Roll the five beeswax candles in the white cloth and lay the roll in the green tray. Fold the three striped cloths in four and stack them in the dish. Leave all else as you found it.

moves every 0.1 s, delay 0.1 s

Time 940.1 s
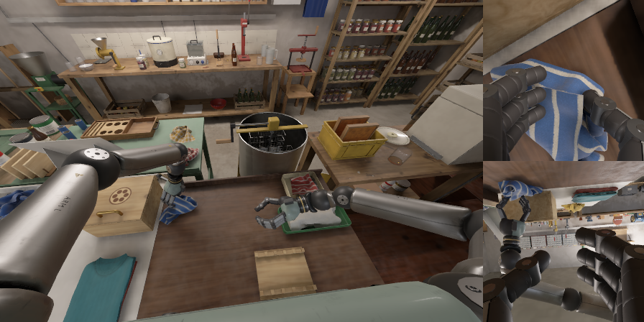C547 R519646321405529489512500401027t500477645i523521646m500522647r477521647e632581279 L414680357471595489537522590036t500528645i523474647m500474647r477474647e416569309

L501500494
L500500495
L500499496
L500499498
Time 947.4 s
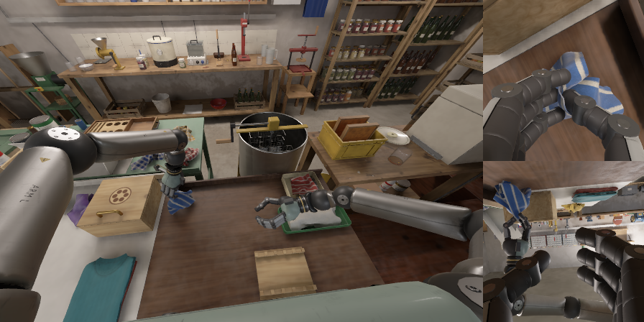C547 R519646321405529489512500401027t500477645i523521646m500522647r477521647e633581279 L419663355471595489537522590000t500506643i523498645m500489647r477496644e411555309

hold
hold
Li500501500m500509497
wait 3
L501496497500499499500
L503492496501498497500t500495498i500499500m500508497
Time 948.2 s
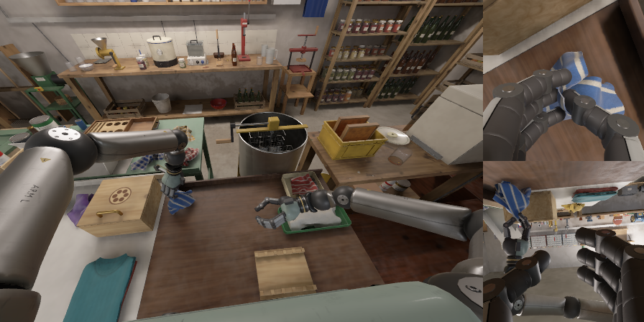C547 R519646321405529489512500401027t500477645i523521646m500522647r477521647e633581279 L419663355471595489537522590000t500506643i523498645m500489647r477496645e411555308

L504487495501497496500t500496499m500507498r500499501
Re498501502 L505483494501496495500t500497499i500498501m500506498e490486496
L507479492502494494500t500498499i500498501e487481494
L509477491502494493500t500498499e485481492
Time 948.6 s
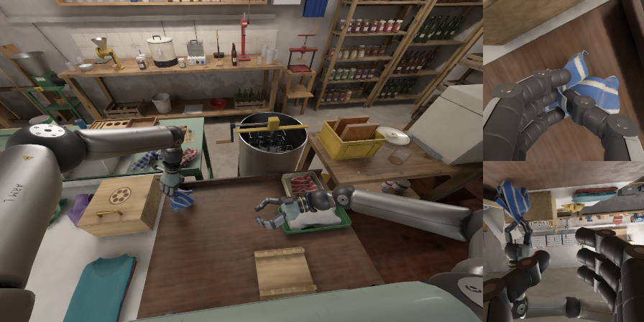C547 R519646321405529489512500401027t500477645i523521646m500522647r477521647e633582279 L422657353478597490533518593000t500507644i523497645m500489648r477495646e405549306

L509477490502494493500
L509477491502494492500r500499500e484485490
L509478491501494492500t500499499e486483490
L509477491501494493500t500499500m500505498e487485490
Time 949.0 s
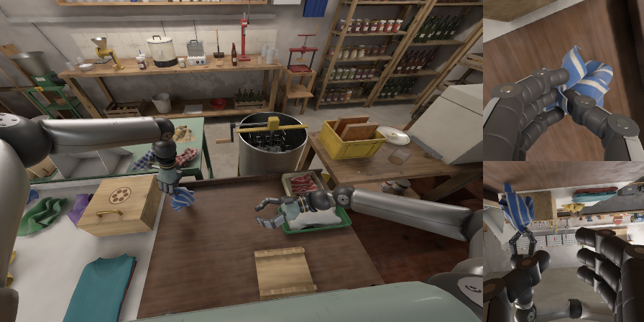C547 R519646321405529489512500401027t500477645i523521646m500522647r477521647e633581279 L427647350490599491526511596000t500507644i523496645m500489648r477495646e397541301

L510478490502494494500
L511478489502494494500i500499500
L511479488501494495500
L511480487501495497500
